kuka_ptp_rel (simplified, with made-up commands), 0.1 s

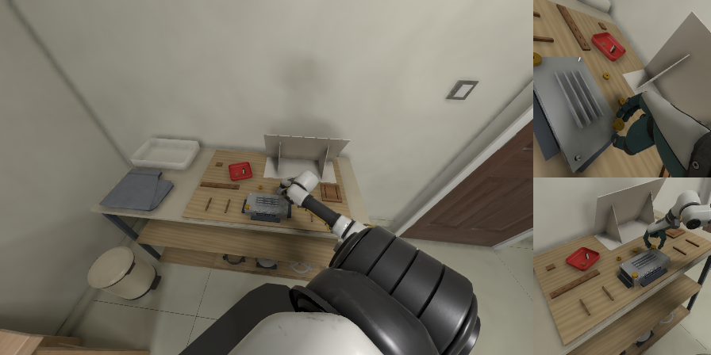R joints -8 41 97 24 -55 27, 414 -473 79, -1 -1 -100, 96 -29 -1, 31, tips 15 24 124, 24 70 125, 6 70 125, -10 40 65, -21 39 59. Torso joints 456. Base. Head -39 45. Camera 52 -57 760, 55 -44 -71, -63 -78 0

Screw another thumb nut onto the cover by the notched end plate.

PTP_REL {A1 0.61, A2 2.02, A3 -1.37, A4 8.93, A5 1.00, A6 -11.10}
GRIP(31.3)
